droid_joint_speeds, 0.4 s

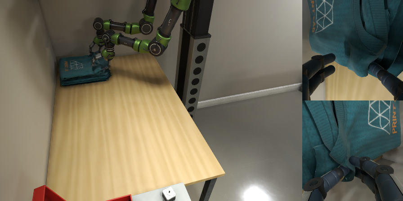R joints 9 7 94 0 -104 -10, 585 -292 931, 61 0 -79, 79 0 61, 0, tips 0 -10 145, 12 2 146, -12 4 147. L joints -38 15 82 -1 -95 38, 558 -76 930, 67 0 -74, -74 -1 -67, 60, tips 0 39 146, 12 -38 147, -12 -38 147. Torso joints 749. Base. Camera 573 1290 1716, -22 -74 -64, -96 28 1

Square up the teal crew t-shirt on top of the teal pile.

[0.00, 0.00, 0.00, 0.00, 0.00, 0.00, 1.00, 0.000, 0.000, 0.000, 0.000, 0.000, 0.000, 0.000, 0.000, 0.000, 0.04, 0.06, -0.09, 0.00, 0.02, -0.04, 0.52, 0.000, 0.000, 0.000, 0.000, 0.000, 0.000, 0.000, 0.000, 0.000, 0.000, 0.000, 0.000, 0.000]
